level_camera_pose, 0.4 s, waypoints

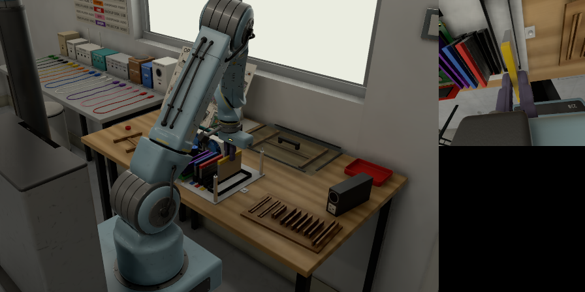R 31 621 1129, 0 100 0, 73 0 -69, 9. Base. Camera 742, 0 46 89, 100 0 0
R508655532500600500573500431009 B500500500

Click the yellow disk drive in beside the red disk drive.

R498658541500600501573501431000
